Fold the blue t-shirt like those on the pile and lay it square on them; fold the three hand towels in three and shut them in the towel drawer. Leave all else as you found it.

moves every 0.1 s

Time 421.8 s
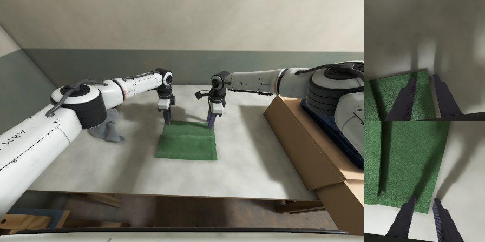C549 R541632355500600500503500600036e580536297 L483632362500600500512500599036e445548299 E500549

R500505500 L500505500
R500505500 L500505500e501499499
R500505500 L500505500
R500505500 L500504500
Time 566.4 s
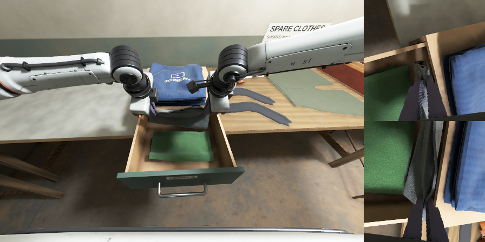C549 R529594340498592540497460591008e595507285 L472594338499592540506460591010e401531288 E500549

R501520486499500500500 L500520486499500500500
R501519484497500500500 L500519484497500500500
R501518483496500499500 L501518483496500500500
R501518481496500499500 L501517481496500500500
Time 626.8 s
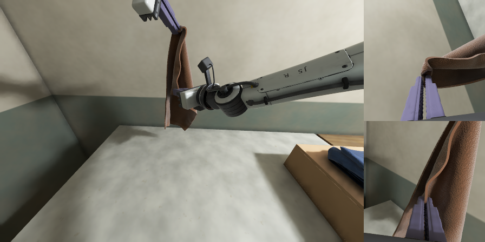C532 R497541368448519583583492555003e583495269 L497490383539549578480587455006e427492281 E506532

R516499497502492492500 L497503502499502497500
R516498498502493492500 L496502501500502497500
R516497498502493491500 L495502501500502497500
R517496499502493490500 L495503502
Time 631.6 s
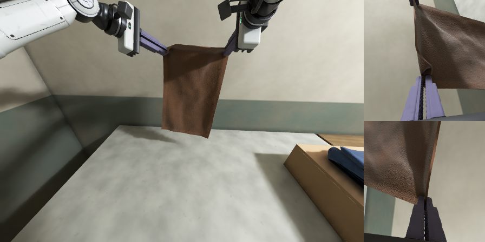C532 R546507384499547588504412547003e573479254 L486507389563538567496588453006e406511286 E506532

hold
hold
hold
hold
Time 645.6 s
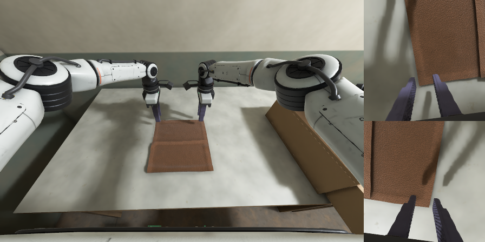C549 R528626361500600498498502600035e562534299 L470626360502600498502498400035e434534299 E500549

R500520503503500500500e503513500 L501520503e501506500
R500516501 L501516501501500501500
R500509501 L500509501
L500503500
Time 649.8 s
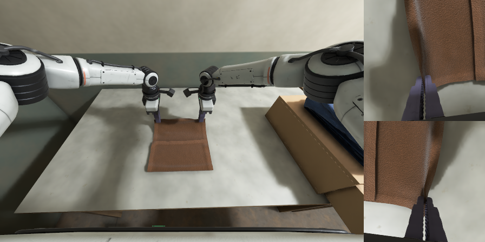C549 R528624356500600509498491600005e573527298 L471624355500600509502509400005e425528297 E500549

R500480492504500500500 L500480492504500500500
R501480490504500500500 L500480491504500500500
R501481489503500500500e515486493 L500481490504500500500
R501483488503500500500e515488493 L500484488503500500500
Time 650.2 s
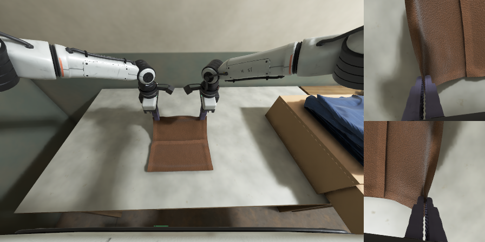C549 R528615352500599515498485599005e579519295 L471615351500599516502516401005e420519294 E500549

R500485488504500500500 L500485488503500500500
R500487488504500500500 L500487487503500500500
R501489486502500500500 L500489486503500500500
R500489485502500500500 L500489485503500500500
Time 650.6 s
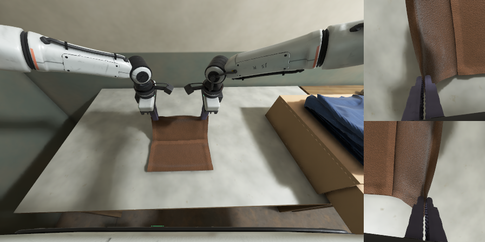C549 R528609346500598521498479598005e584512292 L471609345500598521502521402005e415513291 E500549

R500490484502500500500 L500490484502500501500
R500491482502500500500 L500491482502500501500
R501492481502500500500 L500492481502500500500
R501493479503500500500 L500492480502500500500e494487491
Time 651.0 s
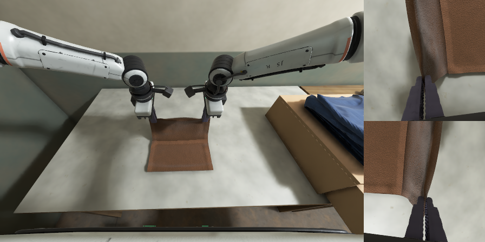C549 R528605339499597524498476597005e587507288 L471605338499597524502524403005e412508287 E500549

R501494479 L501494479502500500500
R501496483501500500500 L500496483502500500500
R500498488501500500500 L500498488501500500500
R500499493 L500499494
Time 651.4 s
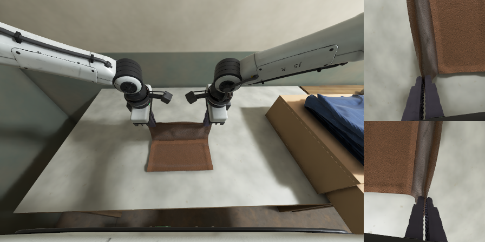C549 R528602331499596527498473596005e590503286 L471602330500596527502527404005e410504284 E500549

hold
L500500500
hold
L500500500501500500500
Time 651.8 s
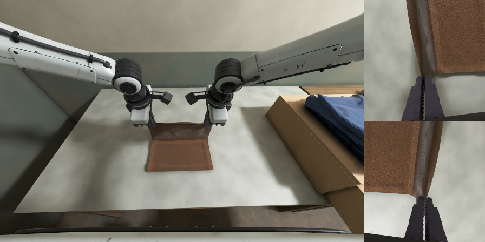C549 R529602330499596527498473596005e590503285 L471602329500596527502527404005e410504284 E500549

R500500500501500500500 L500500499
R500501496 L500501496
R500502491 L500502491501500500500
R500504486501500500500 L499504486
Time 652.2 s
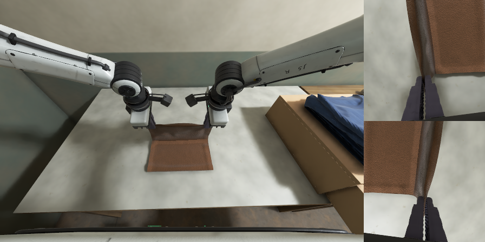C549 R528603328499596528498472596005e590502285 L471603327500596528502528404005e409504284 E500549

R501505483502500500500e507505500 L499505483501500500500e496502499
R501506482 L500506482502500500500e493507500
R500508482501500500500 L501508482e496507501
R500508483 L500509483501500501500e499504502
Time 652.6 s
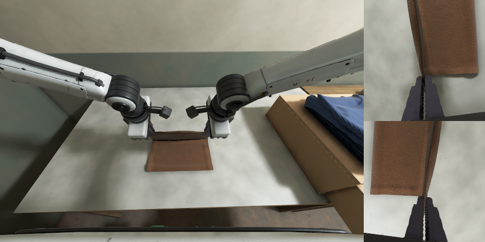C549 R529606321499595530498470595005e592503285 L471606320500595530502530405005e407505284 E500549

R501509483502500500500 L500509484501500501500e500502502
R501511484 L500511484502500500500e502503502
R500512485501500500500 L500512485
R500513485501500500500 L500513486501500500500
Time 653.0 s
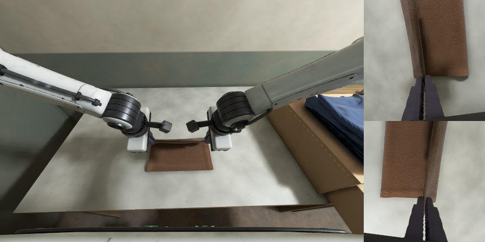C549 R529610314499595532498468595005e592504286 L471610313500595532502532405005e408507285 E500549

R501515486 L500514486501500500500
R501516487501500500500 L500515486502500500500
R500515488502500500500e498516508 L500516487
R500515488e502521508 L500516488
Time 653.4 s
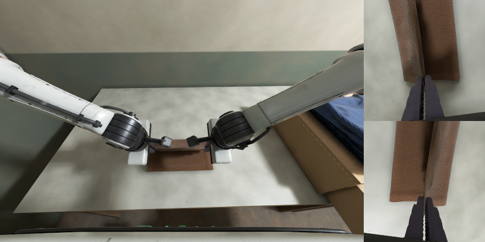C549 R529617308499594534498466594005e591509288 L471617307500594534502534406005e410511288 E500549

R501516489501500500500e500520508 L500516489501500500500e502518506
R501517489501500500500 L500516490e499525507
R500516490 L500516491501500500500e500522506
R500513493501500500500 L500513493e503516504
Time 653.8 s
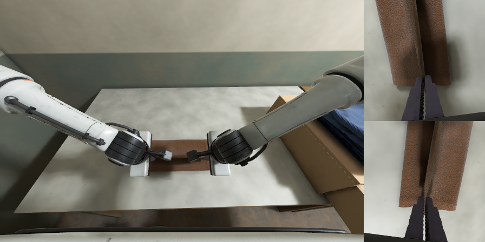C549 R529624303499594535498465594005e590517291 L471624302500594535502535406005e410520291 E500549

R501510495 L500510494e504511503
R500505497 L500505497501500500500
hold
hold
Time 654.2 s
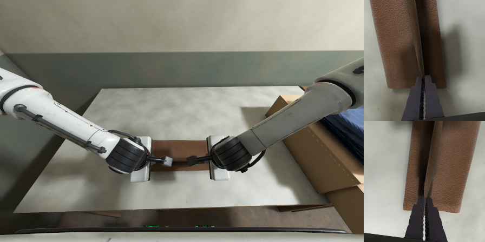C549 R529627301499593536498464593005e589519292 L471627300500593536502536407005e411522292 E500549

hold
R500500500500500500517 L500500501500500500517
hold
hold
hold
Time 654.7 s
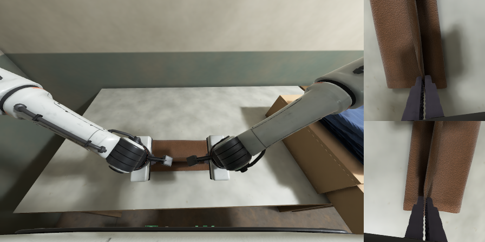C549 R529627301499593535498465593005e589519292 L471627301500593536502536407005e411522291 E500549

hold
hold
hold
hold
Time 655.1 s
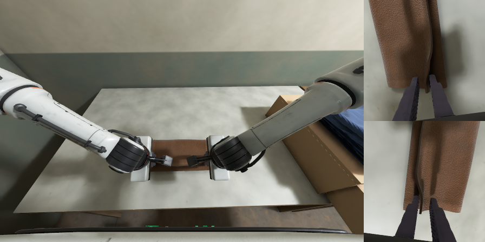C549 R529627301499593536498464593022e589519292 L471627301500593536502536407022e411522291 E500549

hold
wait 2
R501498497499500500505 L500498496499500500505
R501496493497500499515 L500496492497500500515
R500494492495500499500 L500494492495500500500
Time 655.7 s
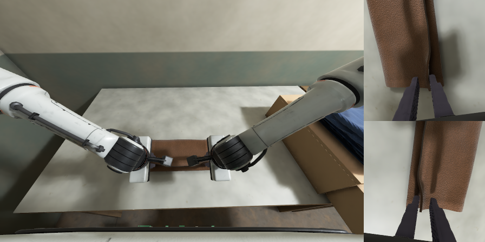C549 R529626299499595533498467594027e589519292 L471626298500594533502533406032e410522291 E500549

R500492493493500500529 L500492493493500500529
R501490497491500500500 L500490497491500500500
R500489500490500500507 L500489499490500500507
R499490501492500500500 L500490501491500500500
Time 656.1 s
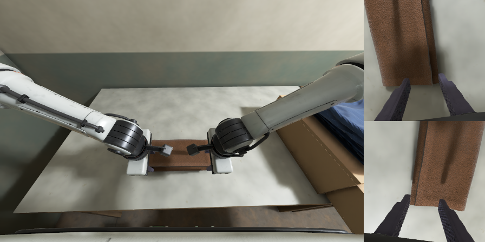C549 R529621298499598520498480598058e592514289 L471621297500598520502520402058e407517289 E500549

R499493501494500500500 L500493501494500500500
L500496501497500500500
R500499501
hold
hold
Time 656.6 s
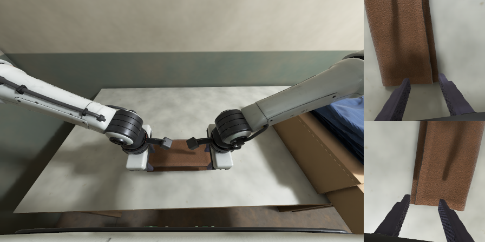C549 R529620299499599516498484599058e593513289 L471620298500599516502516401058e406516288 E500549

R500503500 L500503500
R500506499499500500500 L501506499
R500509499 L501509499499500500500
R500511499 L501511499e505504504
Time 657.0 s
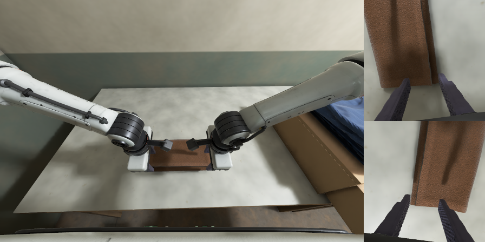C549 R529622298499599515498485599058e592514289 L472622297500599515502515401058e407517289 E500549

R499512499 L501512499
R500512499499500500500 L500512499499500500500
R500512500 L500512499
R500512500 L500512500
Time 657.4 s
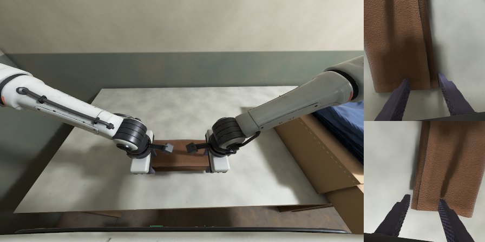C549 R529628298499599514498486599058e591518291 L472628297500599514502514401058e409520290 E500549

R500512500e501515503 L500512500
R500511500e503517502 L500511500
R500509500e503512501 L500509499
R500506500 L500507500e498510501
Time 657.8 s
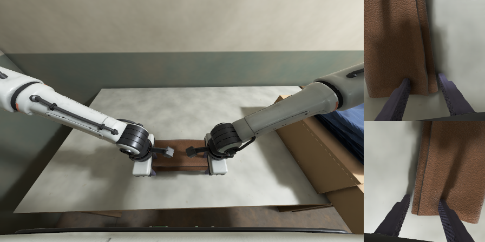C549 R529632298499599514498486599058e592524292 L472632297500599514502514401058e410523291 E500549

R500503500 Le496509500
hold
R500502500
hold
R500502500499500500495 L500501500499500500495
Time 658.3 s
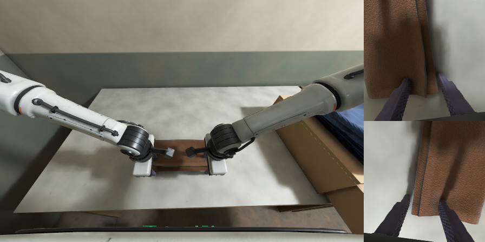C549 R529633298499599515498485599058e592524292 L472633297500599514502514401058e409526291 E500549

R500502501 L500501501
R500502502500500500490 L500501502500500500490
R500502503 L500501502
R500502503500500500485 L500502502499500500492
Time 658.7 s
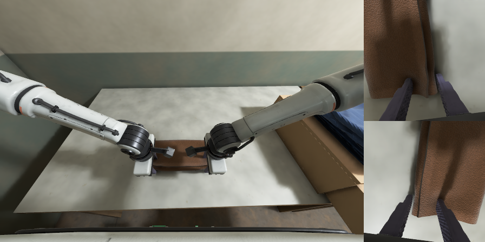C549 R529633299500599515498485599048e592524292 L472633298500599515502515401048e409526291 E500549

R500502501 L500502502
R500502501499500500492 L500501502499500500493
R500502502
R500502501499500500495 L499502502500500500494
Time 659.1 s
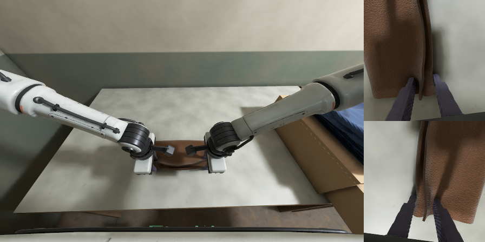C549 R529633300499599515498485599036e592524292 L472633298500599514502514401036e409526291 E500549

R500502502 L499502502
R500503501499500500494 L499502502499500500495
R500503502 L499502503
R501503501499500500494 L499502502499500500494
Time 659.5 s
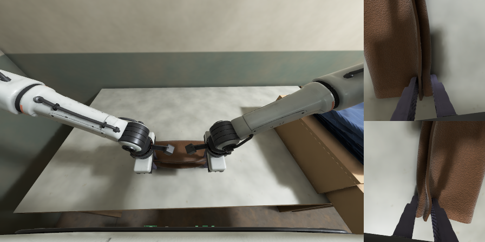C549 R529632301499599515498485599026e592524292 L472633299500599514502514401026e409525291 E500549

R501503502 L499502503
R501503501499500500493 L499503503500500500493
R500503502 L499503503
R500504502499500499492 L499503502499499500491
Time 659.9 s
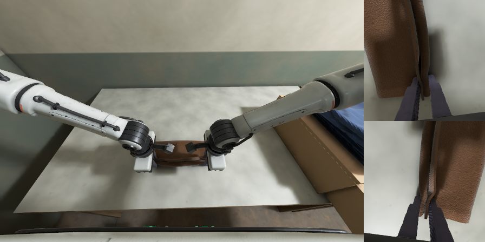C549 R528632302499599515498485599017e592524292 L472632300500599514501514401018e408525291 E500549

R501503502 L499503503499499500491
R501503502 L499504503
R501504503 L499503504
R501504503500500500493 L499503504500500501493
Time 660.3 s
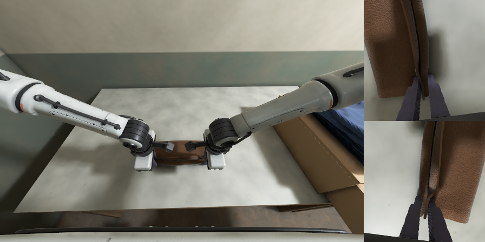C549 R528632303500599514498486599014e592524293 L472632301500599514502514401015e408525291 E500549

R501503503 L499504504
R501504503499500500494 L499503504
R501504503499500500494
R501504502500500500494
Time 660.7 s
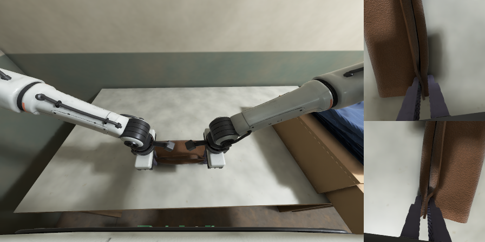C549 R528632303499599514498486599013e592524293 L472632302500599514502514401014e409525292 E500549

hold
hold
hold
R501498502 L499497503
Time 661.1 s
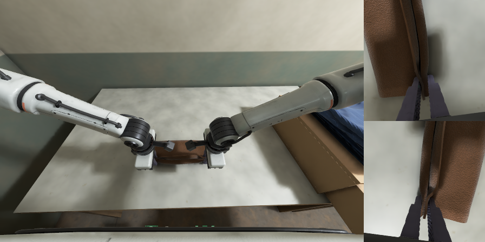C549 R528632303499599514498486599012e592524292 L472632302499599514502514401014e409525292 E500549

R501491504 L498490505501500500500
R501483506501500500500 L499482507502500500500
R501476507502500500500 L499476508502500500500e495481494
R501473510503500499500 L499473511502500500500
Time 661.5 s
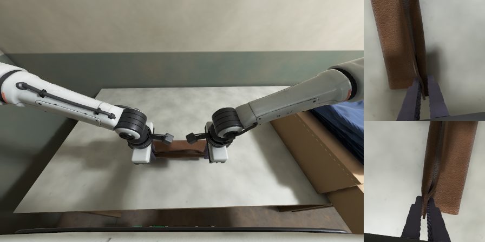C549 R529623306499599516498484599011e594520290 L472623305500599516502516401014e407520289 E500549

R500474514503500499500 L499474514502500500500
R500475515502500500500 L499475515502500501500
R500475515502500500500e504483493 L500475515503500501500
R501474514503500500500 L500475514
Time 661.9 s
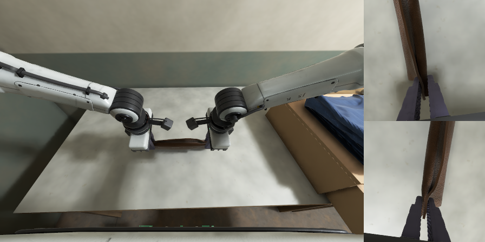C549 R529612312499598520498480598011e595513287 L471612311499598520502520402014e405514286 E500549

R500474513 L499474512502500500500
R500474512502500500500 L499473511
R500473511 L499474511501500500500e498486493
R500473510501500499500 L499473510501500500500
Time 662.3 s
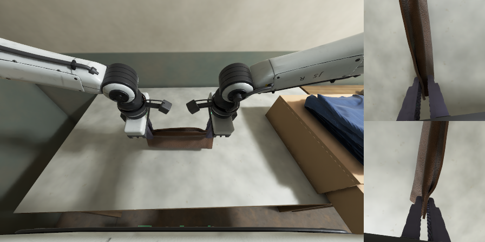C549 R529600317499598522498478598011e597508284 L471600316500598522502522402014e404509283 E500549

R500473510502500499500 L500473509502500500500
R500473508 L500473508
R500472508 L500472508501500501500
R501472506501500500500 L499472507
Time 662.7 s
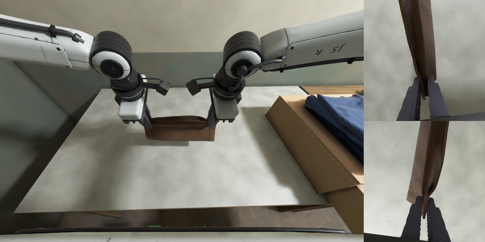C549 R529587321499597523498477597011e598504282 L471587320500597523502523403014e403504280 E500549

R500472505 L499473505
R500472504e499488493 L500472504e501488493
R500472504499500499500e498488493 L500472503499500500500e502488493
R500472503e498490495 L500472503e502490494
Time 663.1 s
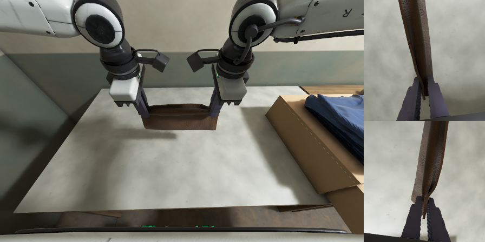C549 R529575323499597523498477597011e598499279 L471575322500597523502523403014e403499278 E500549

R500472503499500500500e498491495 L500472503499500500500
R500472502 L500472502
R500473501499500500500 L499473502499500500500
R500478501 L499478501
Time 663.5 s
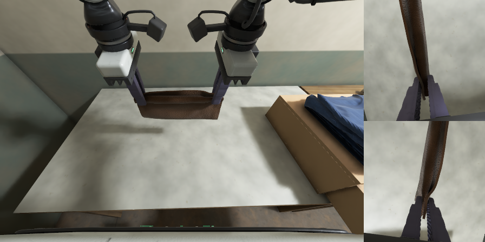C549 R529562323499598521498479598011e597495277 L471562323500598521502521402014e403496275 E500549

R500484501 L500484500
R501492501 L500492500
R501498500 L500498500
hold
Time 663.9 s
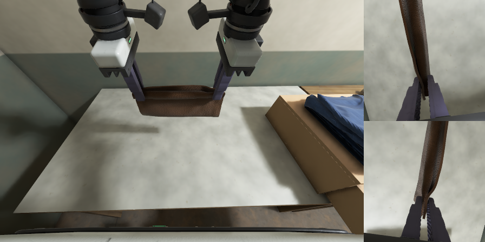C549 R529559323499598521498479598011e597494276 L471559322500598521502521402014e404495275 E500549

hold
hold
hold
hold
